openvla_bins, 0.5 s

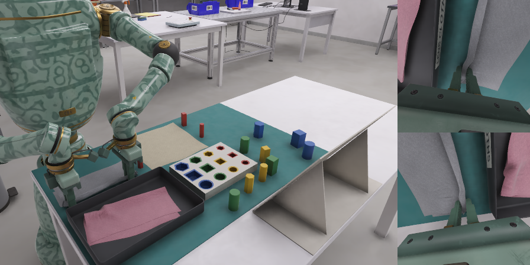R -371 198 864, -3 86 51, 66 40 -64, 12. L -226 139 972, -3 86 51, -67 -39 63, 12. Base. Camera 1367, 1 -87 -49

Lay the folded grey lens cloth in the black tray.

129 128 126 127 129 128 13 130 128 127 128 128 129 12 128 128 128
